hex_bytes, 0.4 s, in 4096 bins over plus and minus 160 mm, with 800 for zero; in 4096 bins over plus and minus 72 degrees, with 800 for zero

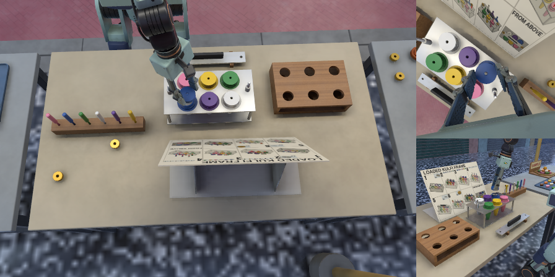R -58 850 432, 19 97 -14, -59 0 -81, 48. Base. Camera 1022, 1 95 32, 100 -1 0

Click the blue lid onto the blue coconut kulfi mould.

7A080894880980B802B41800800800
